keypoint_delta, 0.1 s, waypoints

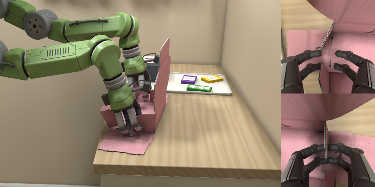R -3 473 1003, 37 93 4, -8 7 -99, 0, tips 18 -8 130, 18 6 130, -18 5 129, -18 -5 128. L 20 450 1225, 27 96 -5, -17 0 -99, 32, tips 18 24 132, 18 -23 130, -18 -22 130, -18 22 130. Base. Camera 481, 1 34 94, 100 -3 0

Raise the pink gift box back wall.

R500504500497502502498502502t500516488i499475481m500478482r500523482 L502500506499499495500499506t500502499i500496501m500495501r500504500 B500500500
